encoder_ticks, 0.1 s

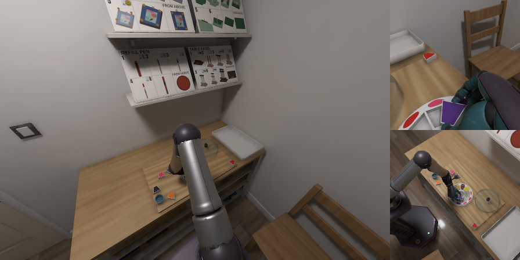R joints 11 58 7 99 104 -63 32, 498 -230 69, 43 -53 -73, -78 -62 -1, 21, tips 15 21 124, 15 69 125, 6 45 63, -10 42 57, -21 41 51. Torso joints 730. Base. Camera 18 108 831, 69 -41 -59, -51 -86 0
2175,2705,2130,3180,3232,1328,2412,21,15,21,124,15,69,125,6,45,63,-10,42,57,-21,41,51,730,0,0,2048

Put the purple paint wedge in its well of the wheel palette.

2180,2716,2123,3189,3227,1334,2428,6,16,37,120,17,52,121,6,45,63,-10,43,56,-21,42,51,730,0,0,2048
